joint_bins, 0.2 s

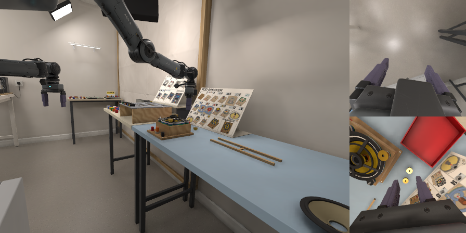R joints 35 21 32 45 37 -84 24, 481 -626 937, -1 0 -100, 99 -15 -1, 42. L joints 0 0 -11 99 3 -99 7, 428 179 925, 0 0 -100, 0 -100 0, 94. Torso joints 606. Camera -510 -545 1055, 98 0 -18, 1 -100 4

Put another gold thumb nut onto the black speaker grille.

128 130 130 127 114 128 114 115 128 128 128 128 128 128 128 255 128
